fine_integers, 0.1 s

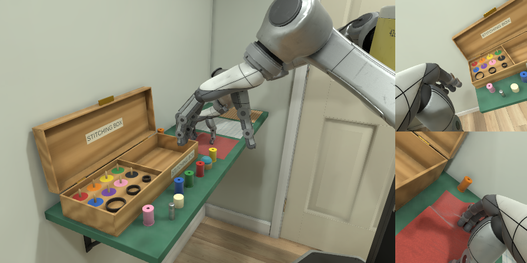R 635 -170 16, 1 0 -100, 96 -26 1, 61, tips 12 12 134, 25 90 135, 7 89 135, -11 91 132. L 529 383 277, 0 0 -100, -100 0 0, 104, tips 9 10 133, 25 -112 135, 6 -113 135, -11 -113 131. Base. Camera 490 875 498, 14 -91 -39, -99 -17 3
63484,-16989,1565,24930,19044,49,6137,1221,1169,13395,2472,8990,13526,650,8861,13497,-1109,9103,13152,52879,38251,27738,22202,-22197,-2,10370,877,988,13310,2492,-11247,13484,647,-11253,13532,-1140,-11327,13128,0,0,0

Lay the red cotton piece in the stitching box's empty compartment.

63518,-17005,1347,24964,19063,12,7026,1121,769,13395,2472,9490,13526,650,9461,13497,-1109,9421,13151,52953,38231,27708,22207,-22205,-6,10370,877,988,13310,2492,-11247,13484,647,-11253,13532,-1140,-11327,13128,2,0,0
